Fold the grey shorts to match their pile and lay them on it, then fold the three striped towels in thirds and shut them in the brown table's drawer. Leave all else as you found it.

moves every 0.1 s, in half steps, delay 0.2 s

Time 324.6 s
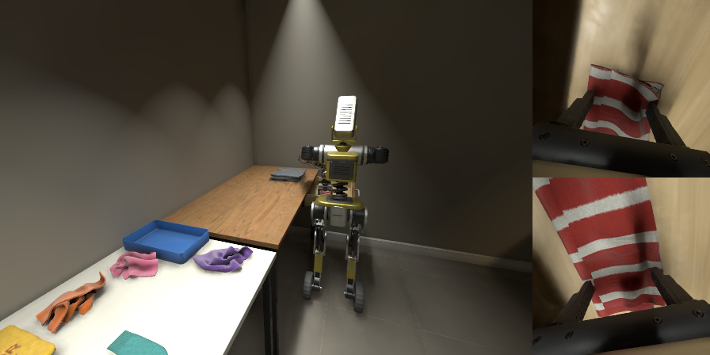C518 R618688684501600500595499468099e676598660 L628688730500600500597500475084e574601694

hold
L499510498
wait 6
R501498498 L499498498499502502500
R503486495 L501486496499504502500
R501468496501500504500 L503470497499508504500
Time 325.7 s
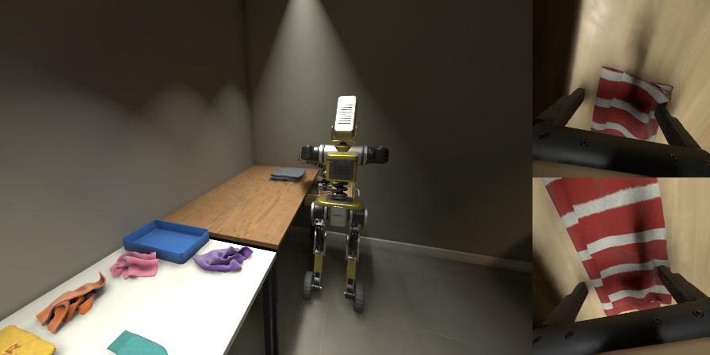C518 R618688684501600500595499468109e676598660 L628688730501600501597499475109e574601694

R498456494 L503458497499510504500
R499462496 L503462497501508502500
R499474498 L501472498500504500500
R499486498 L500486500
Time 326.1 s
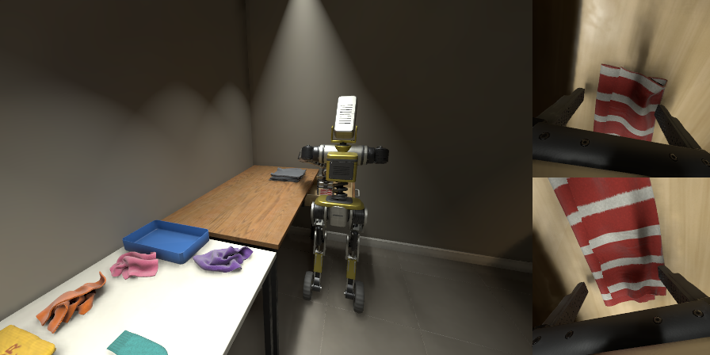C518 R618681682499600500595501468110e679593661 L629681729499600500595501469110e573597696

hold
hold
hold
hold
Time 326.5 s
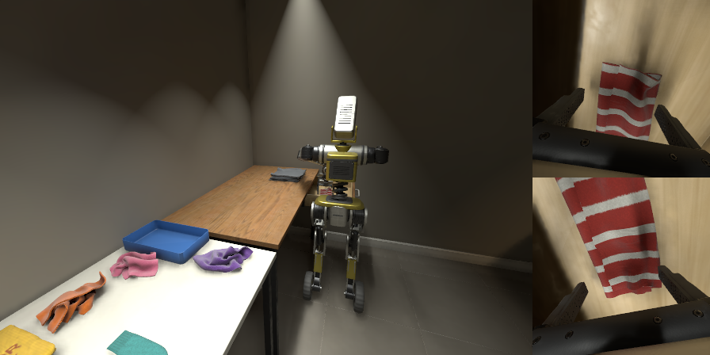C518 R618678682499600500595501468110e680591661 L629678729499600500595501468110e572596696

R503506497500498500476 L503504497499498498467
R507510496499498498500 L509510493499494498500
R512516497499498496500 L512516492499490496500
R512522497498498494500 L514522492498488494500
R507526496 L511526493
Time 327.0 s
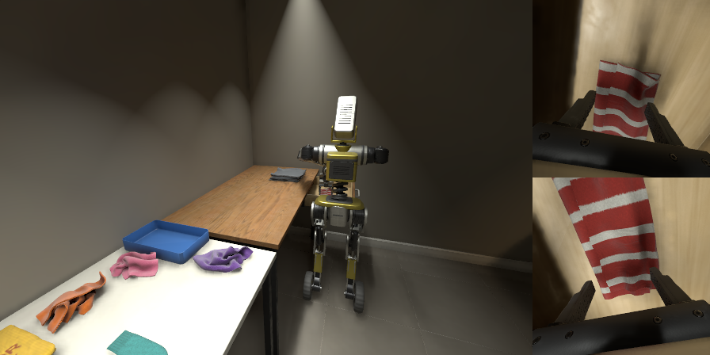C518 R619680682500600500595500469086e680592661 L630680728500600499596500471077e572597696

R503528497 L503526497499496498500
R502522499 L500522500
R500516500 L500516500
R500508500
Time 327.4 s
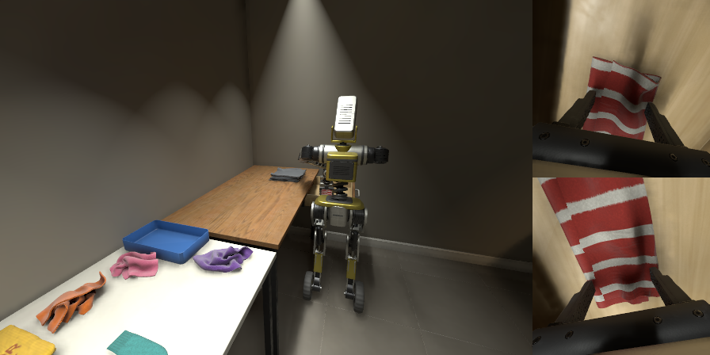C518 R620686681502600499595498469086e679595660 L632686727503600499597497476077e574601694

L500502500
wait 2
R500502500 L500502500
R500506500 L500506500
R500510500 L500508500
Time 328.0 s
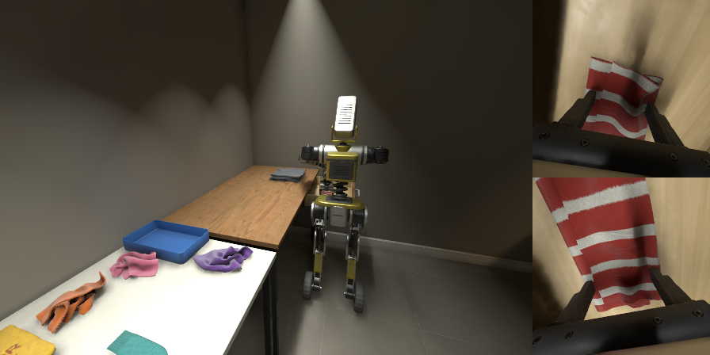C518 R620687681502600499595498469086e678596660 L632687727503600499597497476077e574601694

R500510500
R500510500 L500504500
R500512500 L500506500
L500506500
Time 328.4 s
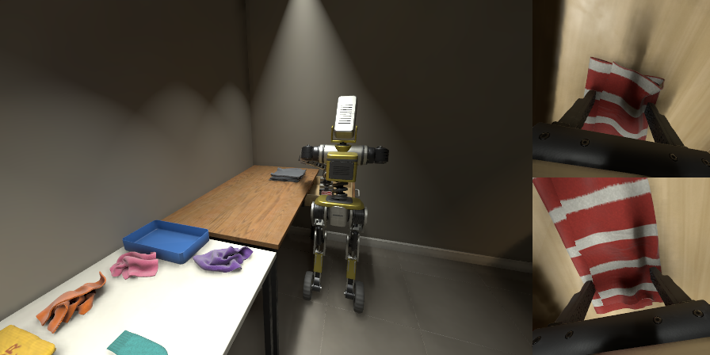C518 R620688681502600499595498469086e678597660 L632688727503600499597497476077e575602694

hold
L500506500
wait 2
L500508500500500500500
L498508501501500502500
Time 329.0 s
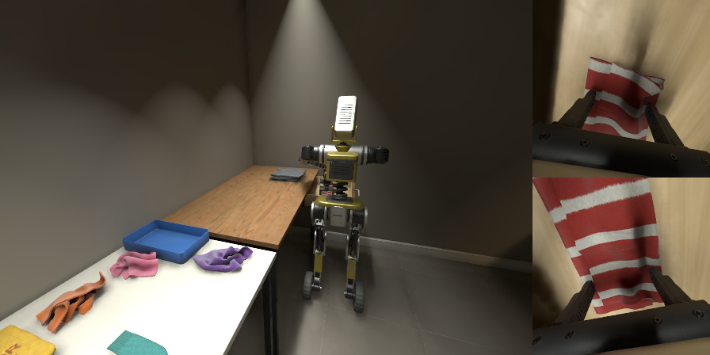C518 R620688681502600499595498469086e678597660 L632688727502600499597498476077e575602694

L498508501501500502500
L498510501
hold
hold
hold
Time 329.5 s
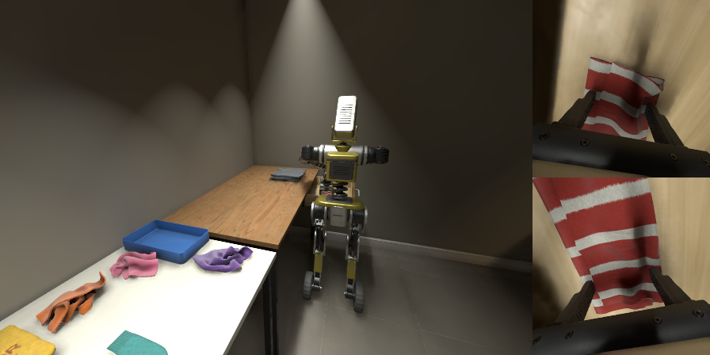C518 R620688681502600500595498469086e678597660 L632688727501600500597499476077e576602694

hold
R500512500498500501524 L498510501498500501533
hold
R502510499
L496512499500500500500
R502512499
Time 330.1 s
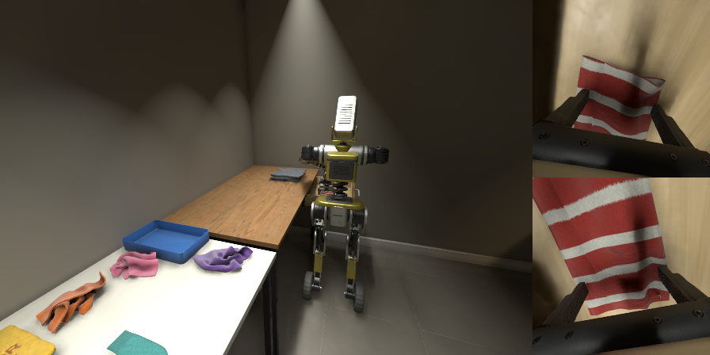C518 R620688681501600499595499469109e678597660 L632688727501600499597499476110e576602694

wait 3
L498512499
hold
L496514499
hold
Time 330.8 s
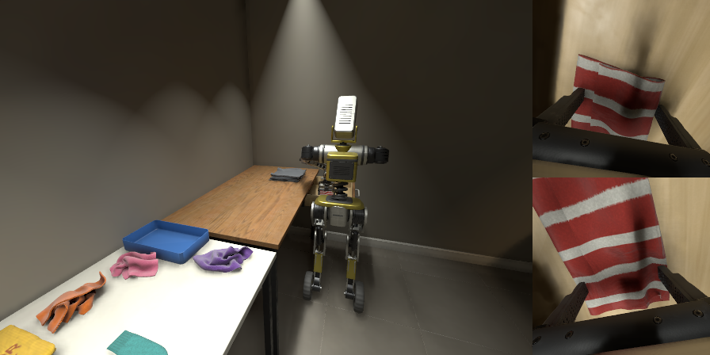C518 R620688681501600499595499469109e678597660 L632688727500600500597500476110e577602694

hold
R501494498 L498496499498504499500
R501474496 L497476497498506499500
R499448496500502500500 L499448496499508496500
R500432494502502501500 L500430492499510498500
R499440496 L500438494500508500500
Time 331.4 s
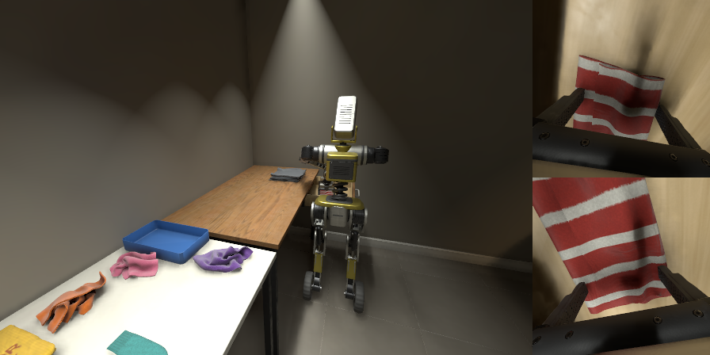C518 R620686681501600499595498469110e679596660 L632686727500600499596500474110e575601694

R499458498 L501456496500506500500
R499478498 L499478498
hold
hold
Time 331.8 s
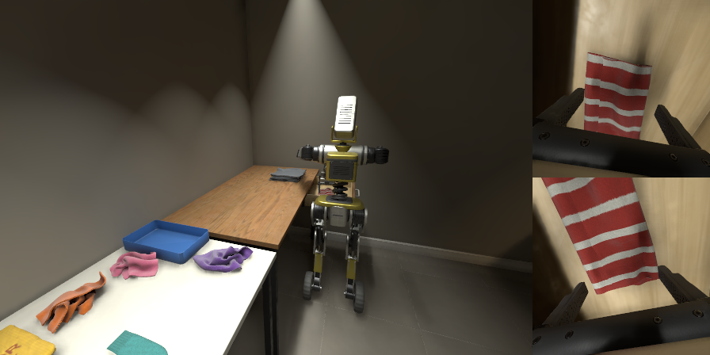C518 R620673680501600500595499468110e682588661 L632673726501600500595499468110e570593697

R501500502500502500500
hold
hold
hold
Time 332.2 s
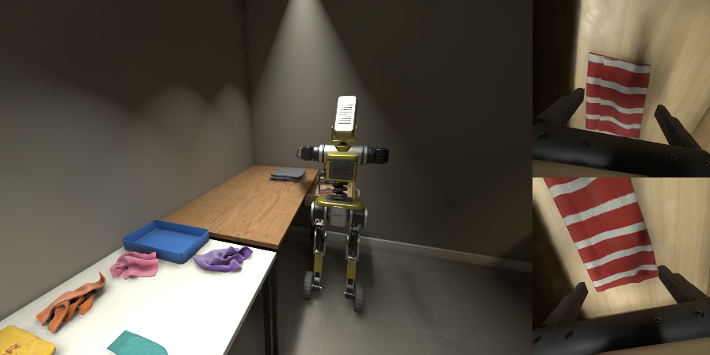C518 R620672680501600500595499468110e683587661 L632672726500600499595499468110e570593697

hold
R500482500500500500460 L500480500500500500460
R501458498502500499460 L499456498502500499460
R503432497504500499460 L501432496504500499460
R507418496504500499470 L500416492504500499474
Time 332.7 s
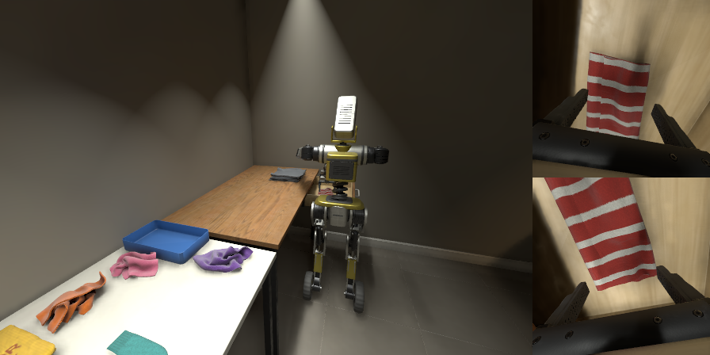C518 R620668680501600500595499468074e684584662 L632668726501600500595499467070e569590697

R512412497504500499500 L500410492506500498500
R515412496504500499500 L497412490506500498500
R517416495506500498500 L497416490504500499500
R519420495506500498500 L495420491504500499500
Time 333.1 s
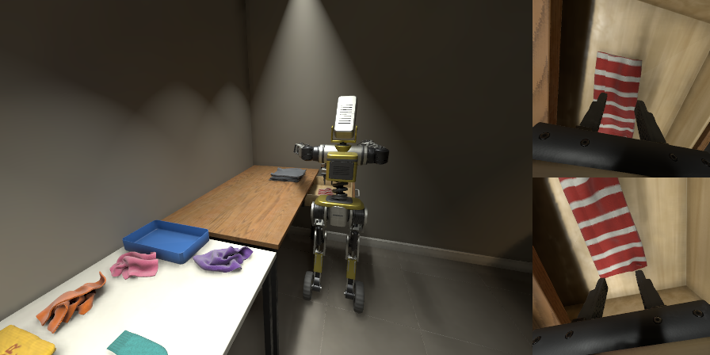C518 R622651679501600504595500468044e687575661 L631651724502600504594500467044e565583698

R521426494504500499500 L495424489504500499500
R523430494504500499500 L497428488504500499500
R526432495508500498500 L497432488508500498500
R528434496510500497500 L494434487510500497500
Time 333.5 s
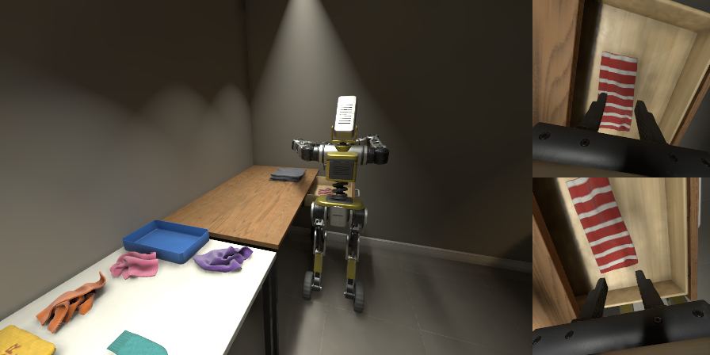C518 R627632677502600508595500468044e695562658 L630632721503600508594500467044e560573698

R534436497509500495500 L490436488510500497500
R541438499509500495500e534456472 L490438488510500497500e479464491
R548440501509500495500e539458468 L488440487510500497500e478464489
R552440502510500497500 L486440487510500497500
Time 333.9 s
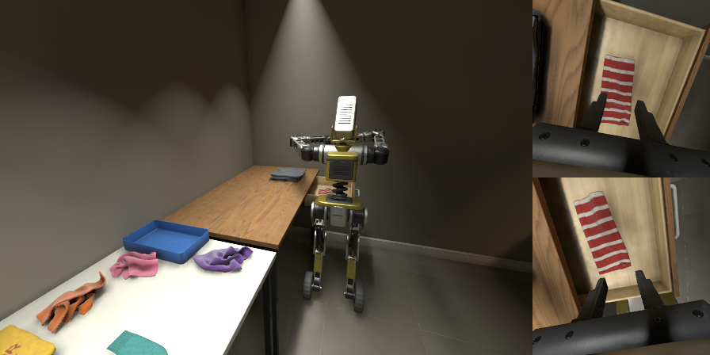C518 R634619677505599515595500468044e700555654 L629619719505599515595500467044e556567696

R557442503510500497500 L484442488509500495500
R563444503509500495500 L482442486509500495500
R568446504509500495500 L479444485510500497500
R572446505510500497500 L479446485510500497500
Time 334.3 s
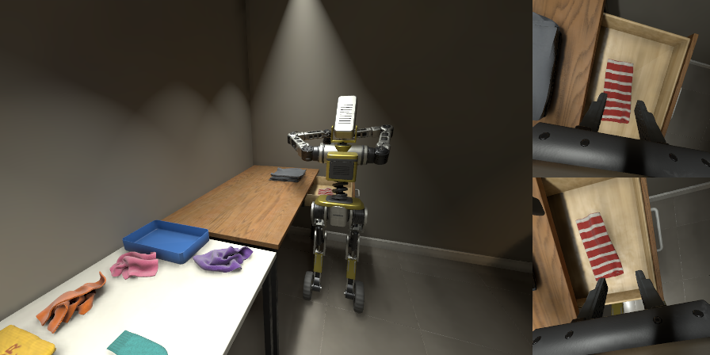C518 R647605677507597523595500468044e712546644 L625604716509597523594499467044e549559693

R578448505509500495500 L479450485510500497500
R580450505511500495500 L475452484510500497500
R585454506511500495500e553496438 L472454483510500497500
R589456507509500495500e552502434 L472456483510500497500
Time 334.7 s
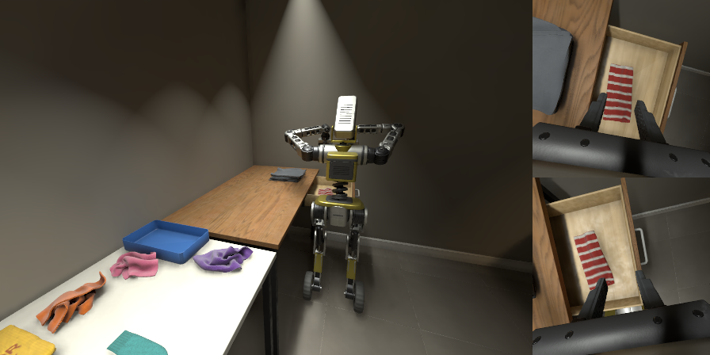C518 R664593678510595531595500468044e725545632 L620593712511595530594500467044e543555690

R593458507510500497500e548512435 L472458483510498497500
R591462508510500497500e545518438 L472462483510498497500
R576472506507500496500 L477472486508500498500
R555480505505502496500 L483482490504500499500
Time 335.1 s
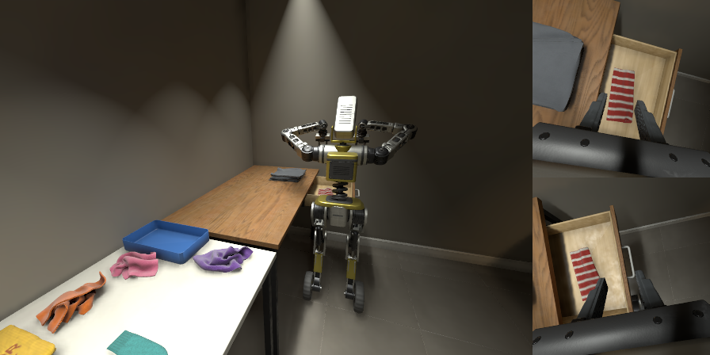C518 R684584679512592537595501468044e736547618 L614584709513592538595500468044e537552686

R530490504 L490492494502500499500
R511498501502500499500
L500500500
hold
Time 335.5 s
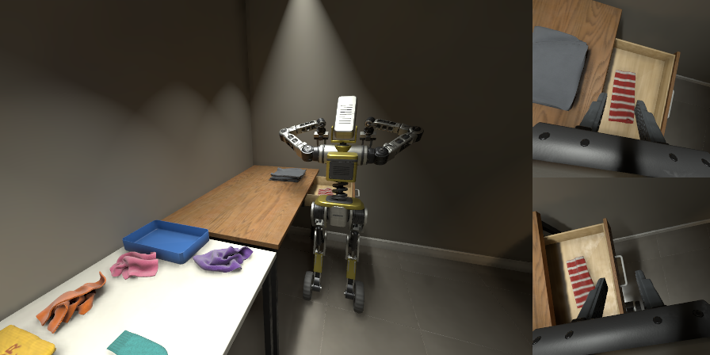C518 R692581680513591540595500468044e739549613 L611581707514591540595500468044e535552685

B499500501
B496500506
B490500514
B484500525
R498498499 L498498499 B477499535
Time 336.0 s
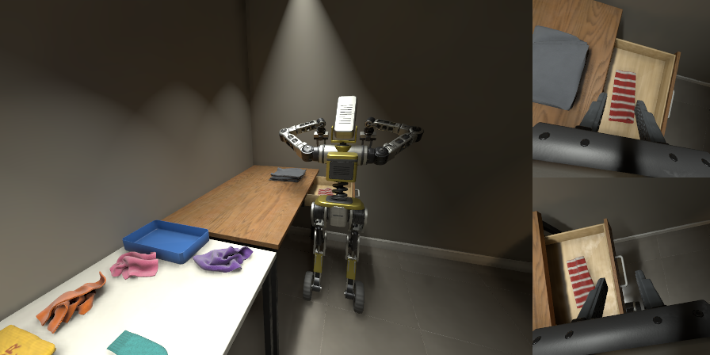C518 R691581680513591540595500469044e738549613 L611581707513591540595500468044e534552684

B471499545
R498498499 B465498553
L497500497 B460498561
B456497567
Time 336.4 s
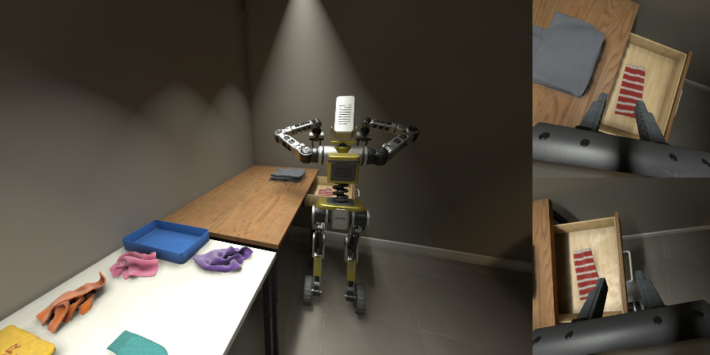C518 R680581678509591541598500479044e733549616 L596581696509591541598500478044e523552665

R499500498 B454497572
B452497575
B450496578
R500500500 B449496579
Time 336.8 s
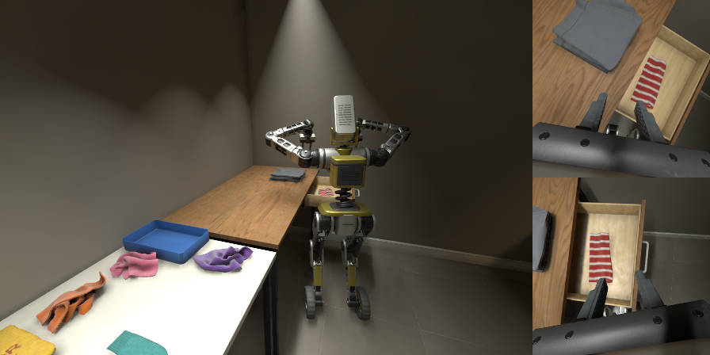C518 R657581670501591542600500499044e722549621 L572581671501591542600500498044e506552626

B449496578
B451497576
B453497573
B456497568
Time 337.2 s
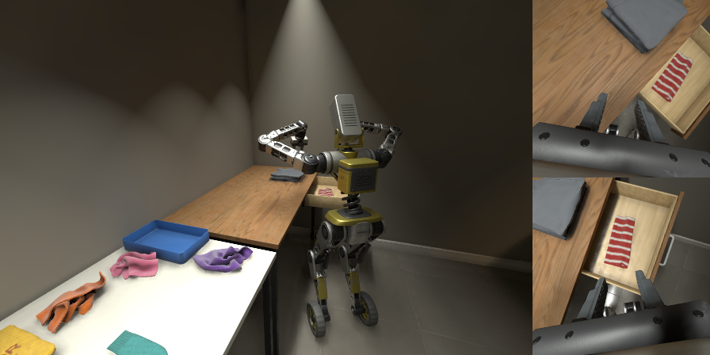C518 R633581655490591541597500522044e708549623 L550581636491591541598500522044e497552577

B460497562
B464498555
B470499547
L501500502 B476499538
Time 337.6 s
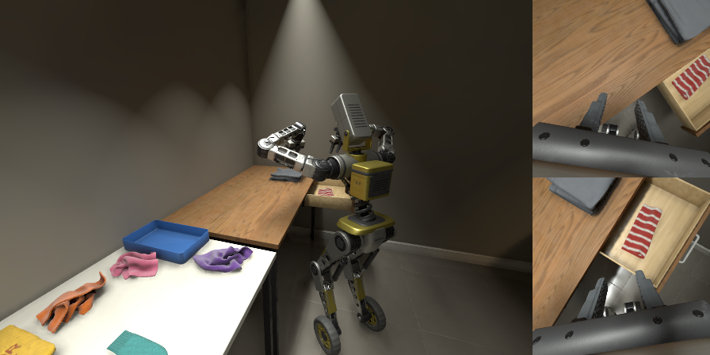C518 R616581638482591538591500542044e695549622 L539581601483591538591500542044e499552532

B482499528
B488500517
R502500501 L501500504 B495500507
B500500504
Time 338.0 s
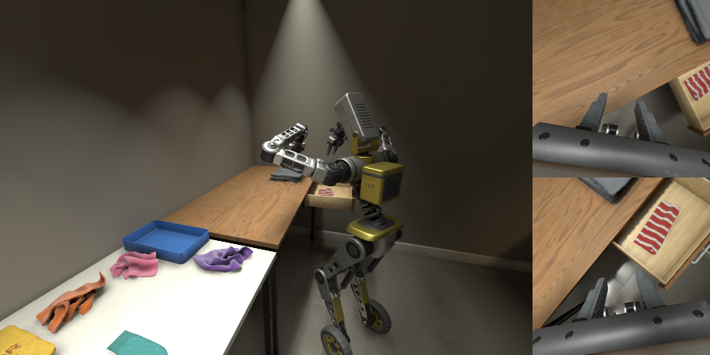C518 R607581626478591536585500553044e688549620 L535581581478591536585500553044e504552508

B501500506
B501500511
B501500517
B501501522
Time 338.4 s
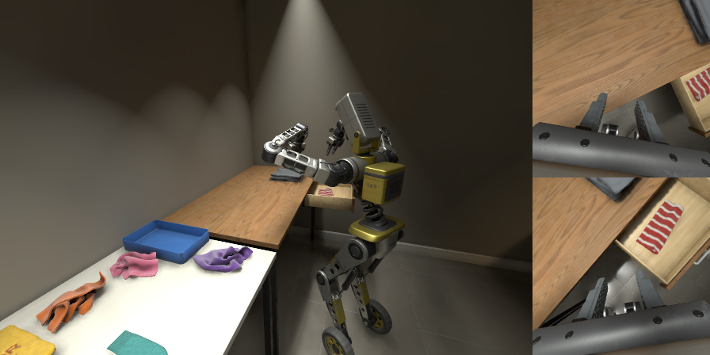C518 R605581625477591535583500555044e686549621 L534581579477591535584500555044e505552504

L498500499 B501501526
B501500531
B502500536
B502500541
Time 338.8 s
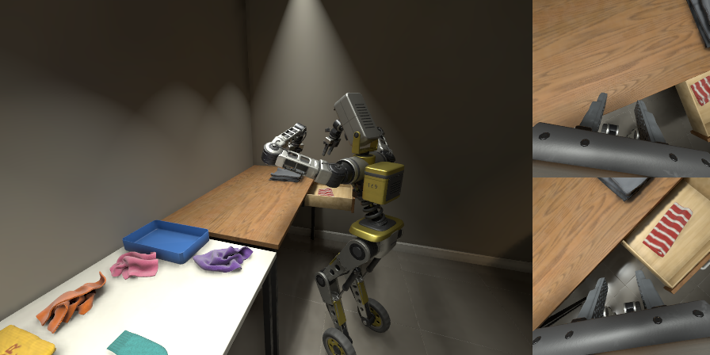C518 R598581624475591534580500560044e680549624 L530581573475591534580500560044e505552497

R498500501 B502500545
R498500499 B503500549
B503500553
B503500557
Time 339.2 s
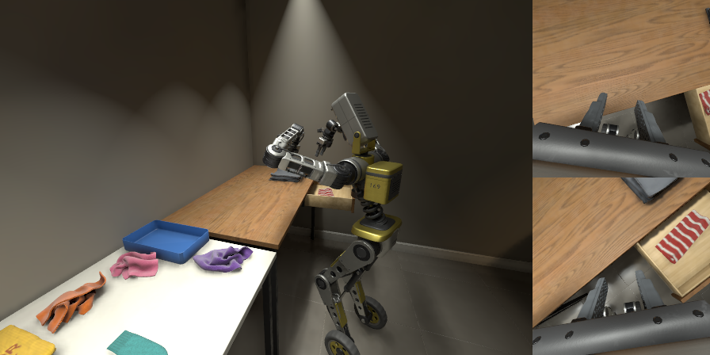C518 R582581619470591530571500571044e660549632 L522581559471591530571500570044e509552478

B503500560
B503500563
B504500567
L499500498 B504500571
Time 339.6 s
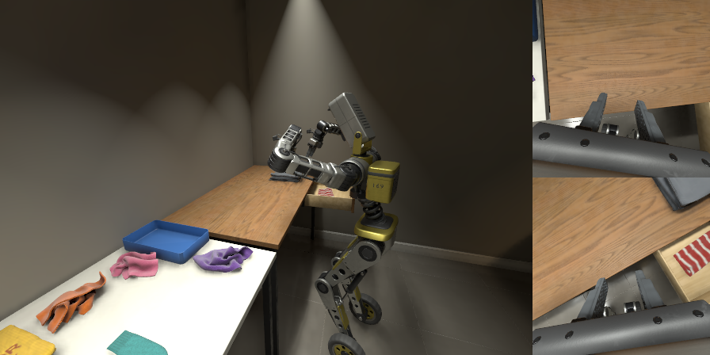C518 R566581612466591525559500581044e644549637 L516581544466591525559500580044e514552464

B504500573
B504501575
B504501577
B504500580
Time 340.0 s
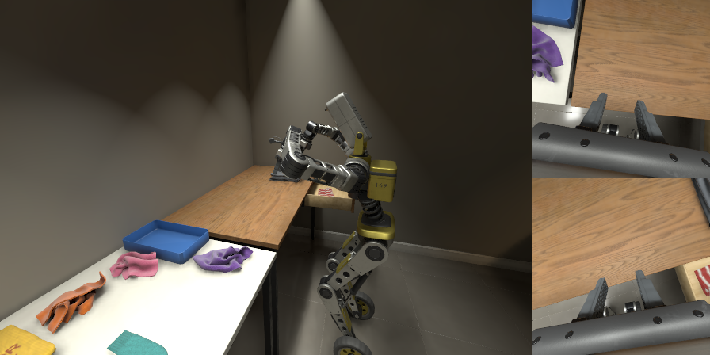C518 R545581598461591517540500591044e616549639 L511581520462591517541500591044e526552442

B505500582
R500500500 B505500583
B505500584
B504501584
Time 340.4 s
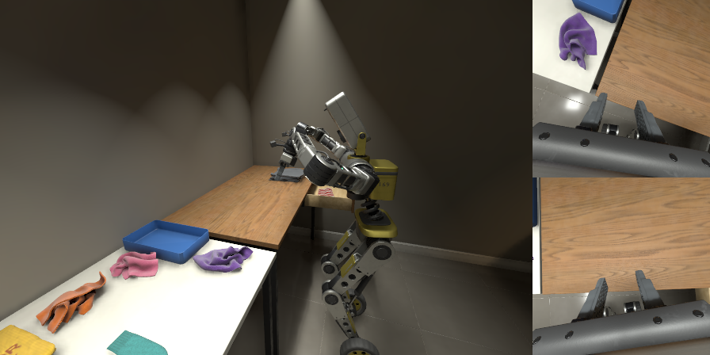C518 R526581577458591507517500599044e585549633 L512581493459591508517500598044e546552421

B504501585
B505500586
B505500586
B505500585
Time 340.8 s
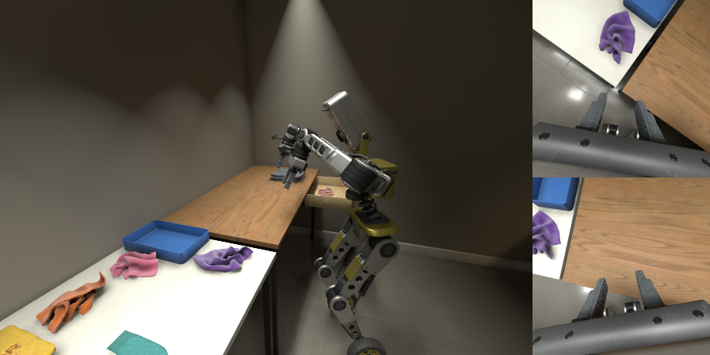C518 R512581550458591496491500600044e554549620 L520581465458591497492500600044e571552404

B504501584
B504501583
B504500582
B505500581
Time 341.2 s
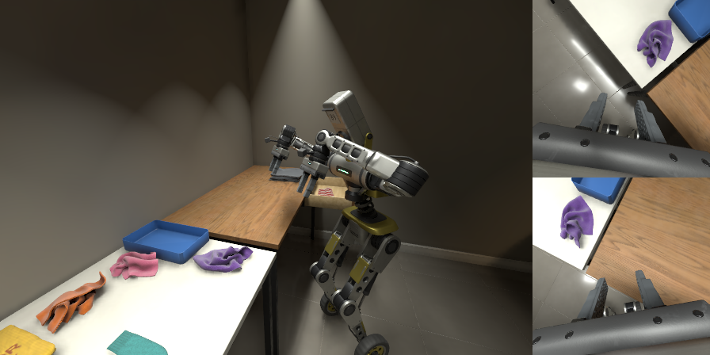C518 R505581521461591485465500594044e528549599 L534581441460591486466500594044e600552395

B505500579
B504500577
B504500575
L501500502 B504501572
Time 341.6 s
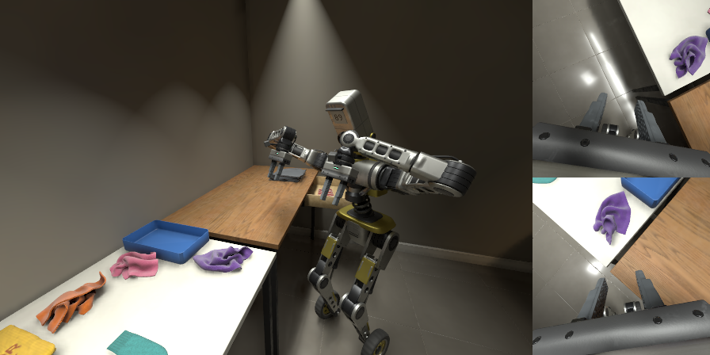C518 R506581492465591476443500582044e509549573 L554581421465591477444500583044e629552394

B504501569
B503500566
B503500563
B503500559
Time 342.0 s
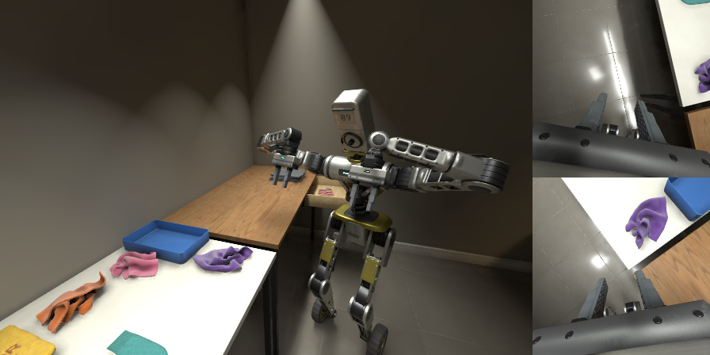C518 R514581463472591468425500566044e496549540 L578581407472591469425500566044e660552400

B503500555
B503500552
B503500548
B503500543
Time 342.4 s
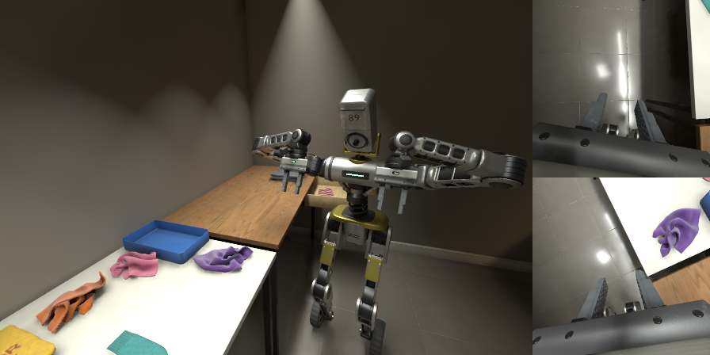C518 R523581447478591464415500553044e493549523 L595581402477591465416500554044e674552406

R499500502 B502500538
L498500501 B502500534
B501500530
B501500525
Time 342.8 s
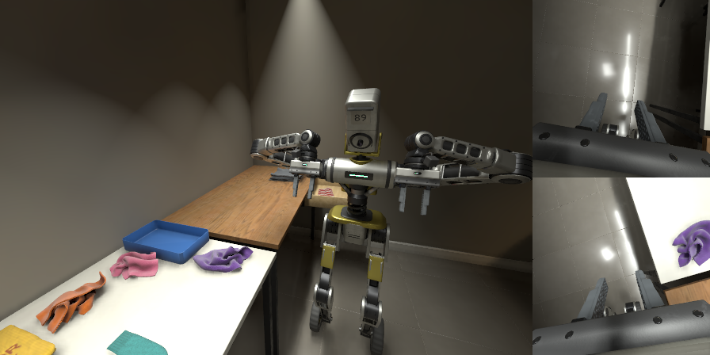C518 R532581435483591462409500541044e492549506 L609581399482591462409500542044e688552414

B501500520
B501500515
R498500501 L498500501 B501500510
hold
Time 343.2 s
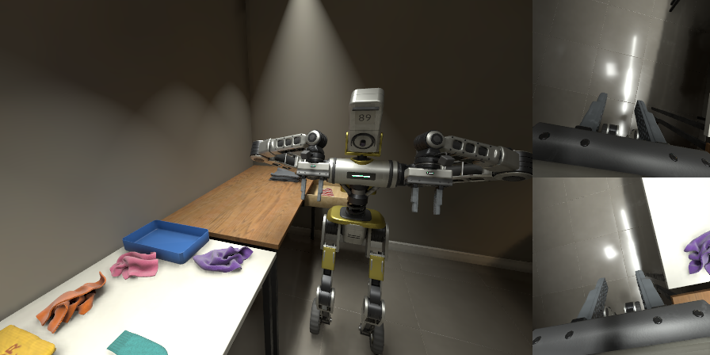C518 R538581428486591460406500534044e493549496 L618581399485591461406500534044e695552420

B502500501
B507500500
B514500500
L499502496 B522500500
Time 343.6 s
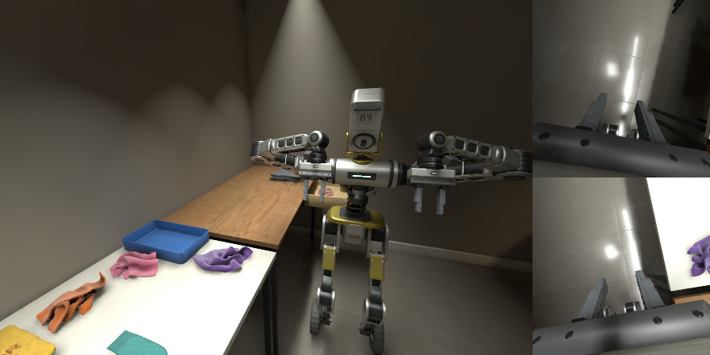C518 R539581426487591460405500532044e492549492 L620581399486591460405500532044e696552420

B529500500
B535500500
B541500500
B547500500
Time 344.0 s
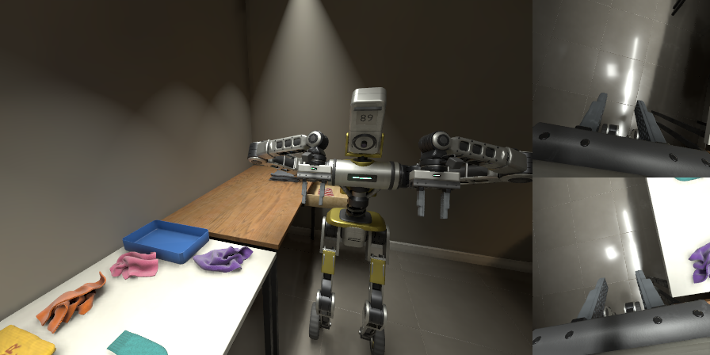C518 R536581418487591460405500532044e490549485 L617581391486591460405500532044e693552413

B553500500
B557500500
B561500500
B564500500
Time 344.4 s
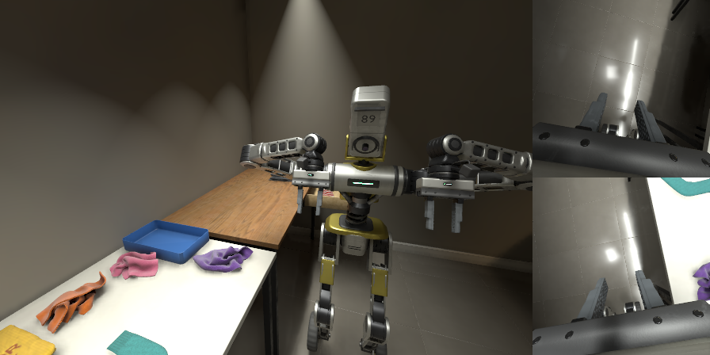C518 R530581399487591460405500532044e483549466 L610581371486591460405500532044e687552393

B567500500
B569500499
B570500499
B571500500
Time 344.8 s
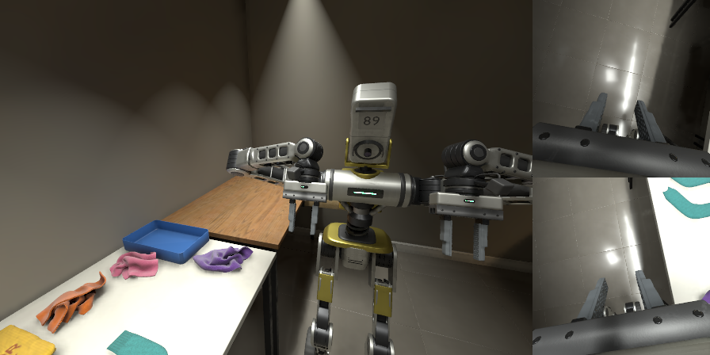C518 R519581369487591460405500532044e472549432 L600581341486591460405500533044e675552359

B571500500
B570500500
B569500500
B566500500
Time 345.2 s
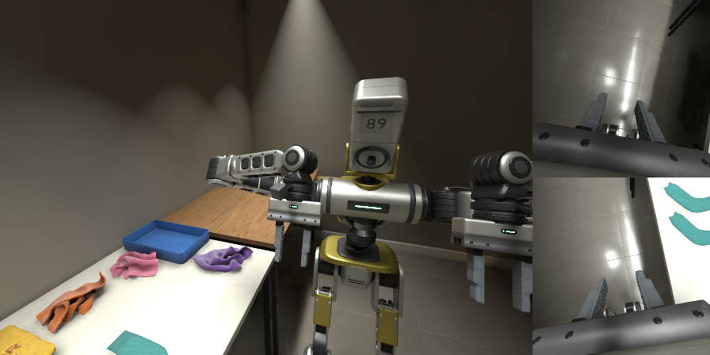C518 R510581343487591460405500532044e464549410 L591581315486591460405500533044e667552337

B563500500
B559500500
B555500500
B550500500
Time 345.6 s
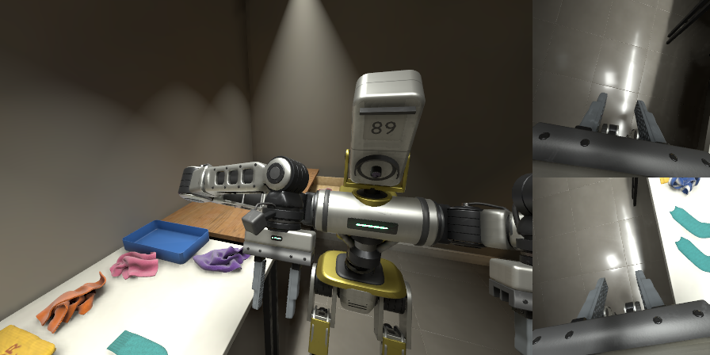C518 R500581312487591460405500532044e452549376 L580581284486591460405500533044e656552303

B545500500
B539500499
B533500499
B526500500
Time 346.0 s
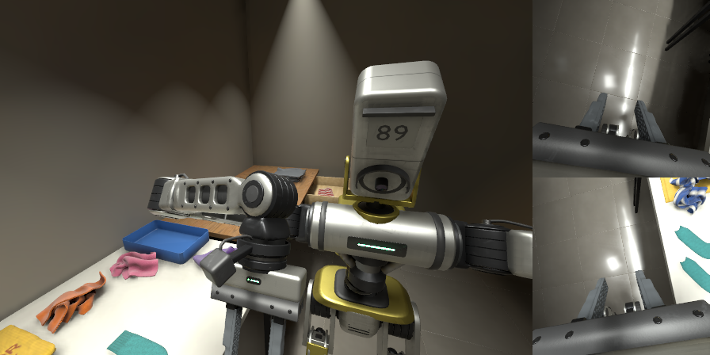C518 R493581294487591460405500532044e447549360 L574581266486591460405500533044e650552288

B519500500
B512500500
hold
hold
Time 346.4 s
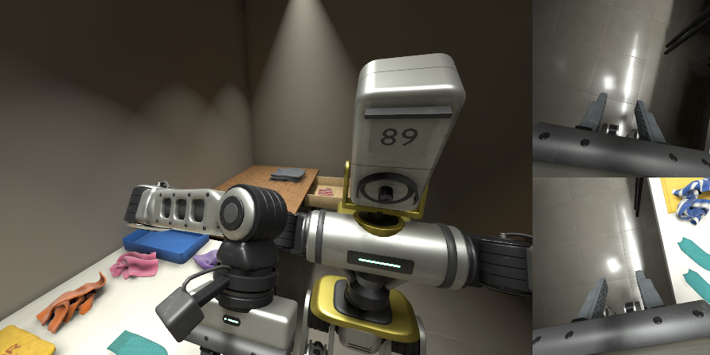C518 R489581282487591460405500532044e443549348 L569581254486591461406500533044e646552275

hold
hold
hold
hold
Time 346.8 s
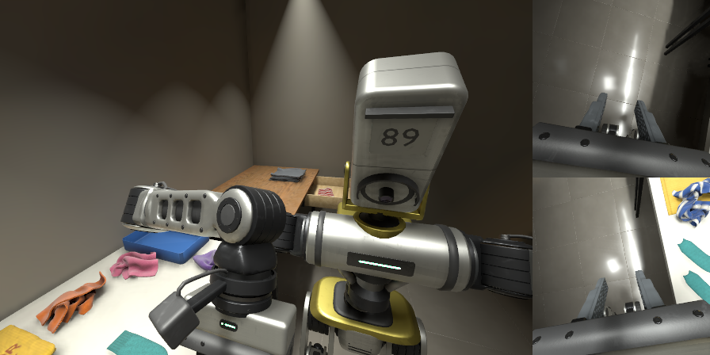C518 R489581282486591460405500532044e443549348 L569581254486591460406500533044e646552275

hold
B501500500
B505500500
B511500500
B518500500
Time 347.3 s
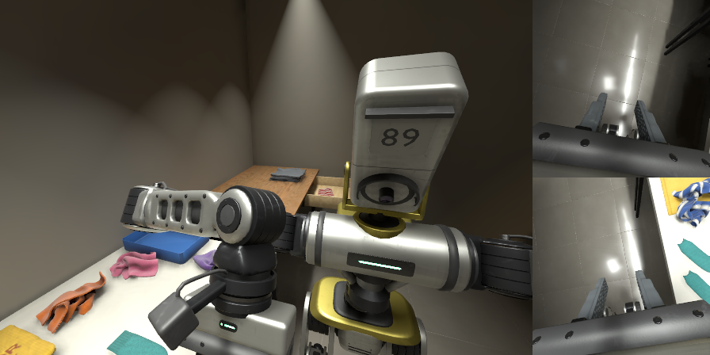C518 R489581281486591460405500532044e443549348 L569581253486591460406500533044e646552275

B525500500
B531500500
B536500500
B541500500
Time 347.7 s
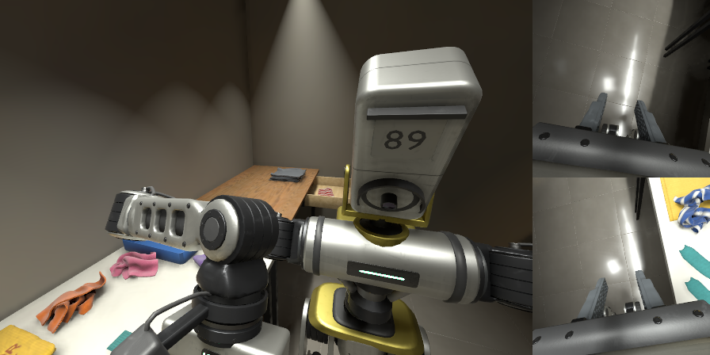C518 R485581271486591460405500532044e439549338 L566581243486591460406500533044e642552265

B547500500
B552500500
B556500500
B559500499
